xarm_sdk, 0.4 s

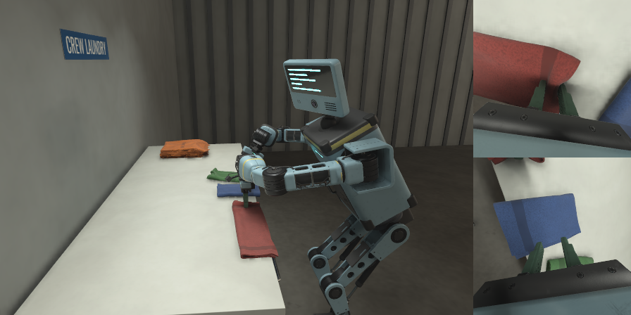R 485 -260 911, 46 11 -88, 88 1 47, 36. L 497 -45 815, 0 13 -99, 0 -99 -13, 25. Base. Camera 608 1367 1489, -5 -95 -29, -100 6 -2
right.set_servo_cartesian([484.7, -259.6, 911.5, 152.1, -5.6, 93.3])
right.set_gripper_position(275)
left.set_servo_cartesian([497.3, -44.7, 815.4, -172.4, 0.0, -0.2])
left.set_gripper_position(194)
base.move(0.0, 0.0, 0.0)

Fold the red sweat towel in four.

right.set_servo_cartesian([485.1, -259.5, 911.4, 152.1, -5.6, 93.3])
left.set_servo_cartesian([497.5, -39.4, 812.6, -171.1, -0.2, -0.2])
left.set_gripper_position(122)
base.move(-0.1, 0.1, 0.0)
